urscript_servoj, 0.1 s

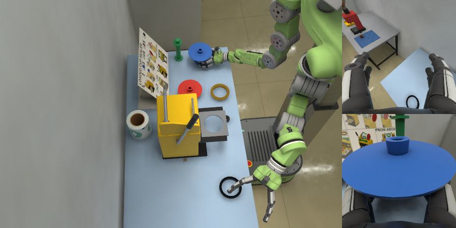R joints 56 -14 9 60 121 -48 -24, 430 -436 44, 93 -26 -26, -28 -96 -1, 66, tips 19 -41 146, 18 41 146, -18 41 146, -18 -40 146. L joints 62 -24 85 84 51 -113 118, 364 607 532, 57 58 -58, 71 -70 0, 126, tips 18 74 147, 18 -74 147, -18 -74 147, -18 74 147. Torso joints 765. Base. Camera 572 857 1667, 4 -48 -87, -100 5 -7
servoj([0.9768, -0.2446, 0.1532, 1.0447, 2.1192, -0.8337, -0.4199]) # right
rq_move(122) # right
set_thumb([0.019, -0.041, 0.146]) # right
set_index([0.018, 0.041, 0.146]) # right
set_middle([-0.018, 0.041, 0.146]) # right
set_ring([-0.018, -0.040, 0.146]) # right
servoj([1.0841, -0.4139, 1.4859, 1.4700, 0.8823, -1.9731, 2.0533]) # left
rq_move(0) # left
set_thumb([0.018, 0.074, 0.147]) # left
set_index([0.018, -0.074, 0.147]) # left
set_middle([-0.018, -0.074, 0.147]) # left
set_ring([-0.018, 0.074, 0.147]) # left
set_torso([0.765])
set_base([0.000, 0.000, 0.0000])

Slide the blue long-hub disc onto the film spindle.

servoj([0.9546, -0.3364, 0.2349, 1.1547, 1.9861, -0.8110, -0.2983]) # right
rq_move(152) # right
set_thumb([0.018, -0.006, 0.136]) # right
set_index([0.018, -0.012, 0.125]) # right
set_middle([-0.018, -0.013, 0.125]) # right
set_ring([-0.018, 0.013, 0.123]) # right
servoj([1.0854, -0.4135, 1.4851, 1.4696, 0.8832, -1.9723, 2.0522]) # left
